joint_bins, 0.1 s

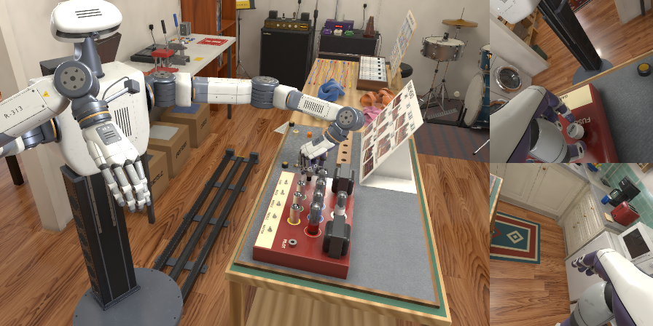R joints 107 45 -72 110 78 -98 62, 524 -167 336, 0 0 -100, 100 0 0, 96, tips 15 -12 123, 21 106 124, 4 106 125, -13 107 122, -28 104 102. L joints 84 55 -83 52 111 -116 -133, 514 478 99, 1 3 -100, 70 71 3, 18, tips 15 -24 125, 15 -70 125, 7 -44 72, -10 -41 63, -22 -39 57. Torso joints 702. Base. Camera 1146 -461 788, -61 61 -51, 70 71 2

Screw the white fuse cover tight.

128 128 128 128 128 128 128 255 128 128 128 128 128 128 128 128 128 128 128 128 128 128 128 126 135 131 134 138 140 152 49 128 128 128 128 128 128 128 128 128 128 128 128 128 128 129 128 128 128 128
